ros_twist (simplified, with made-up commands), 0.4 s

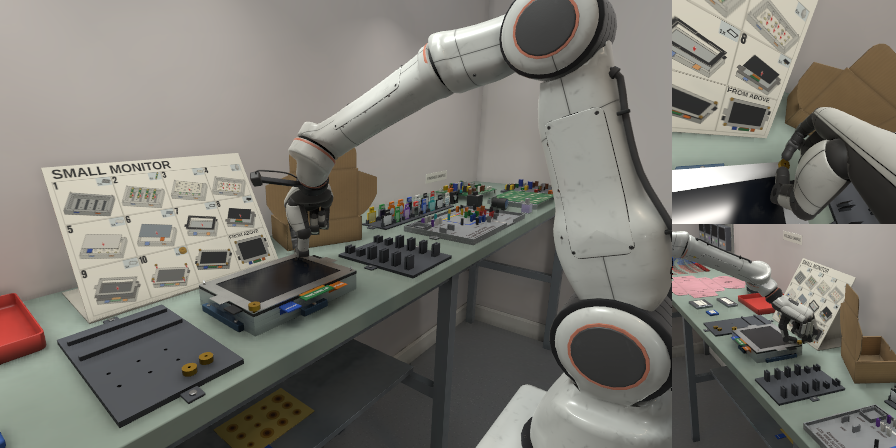R 680 -53 41, 4 -2 -100, 82 -57 5, 4, tips 24 48 154, 26 83 157, 9 64 89, -14 61 80, -31 59 72. Base. Camera 11 531 339, 66 -71 -25, -73 -68 -2

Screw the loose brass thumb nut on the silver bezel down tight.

twist: {linear: {x: -0.001, y: 0.002, z: 0.001}, angular: {x: -0.01, y: -0.01, z: -1.53}}
gripper: {position: 0.000}
thumb: {thumb_x: 0.000, thumb_y: 0.000, thumb_z: 0.000}
index: {index_x: 0.000, index_y: 0.000, index_z: 0.000}
middle: {middle_x: 0.000, middle_y: 0.000, middle_z: 0.000}
ring: {ring_x: 0.000, ring_y: 0.000, ring_z: 0.000}
little: {little_x: 0.000, little_y: 0.000, little_z: 0.000}
cmd_vel: {linear: {x: 0.000, y: 0.000}, angular: {z: 0.000}}
